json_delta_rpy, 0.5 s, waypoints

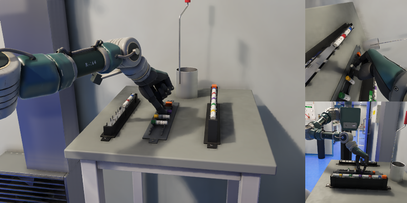R 616 47 900, 46 -7 -88, 16 99 1, 0, tips 15 35 124, 16 56 126, 7 44 70, -10 40 62, -21 40 56. Base. Camera 626 -780 1214, -4 94 -33, 100 4 -3

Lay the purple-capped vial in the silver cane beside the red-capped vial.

{"arm": {"position": {"x": -3.8, "y": -0.6, "z": 21.7}, "rotation": {"roll": -0.4, "pitch": 0.1, "yaw": 4.0}, "thumb": {"thumb_x": 0.9, "thumb_y": 5.4, "thumb_z": -1.5}, "index": {"index_x": 0.9, "index_y": -6.6, "index_z": -1.8}, "middle": {"middle_x": -0.3, "middle_y": 0.0, "middle_z": -3.3}, "ring": {"ring_x": 0.0, "ring_y": 0.5, "ring_z": -2.5}, "little": {"little_x": 0.0, "little_y": 0.5, "little_z": -2.3}}, "base": {"forward": 0.0, "left": 0.1, "turn_left": 0.0}}
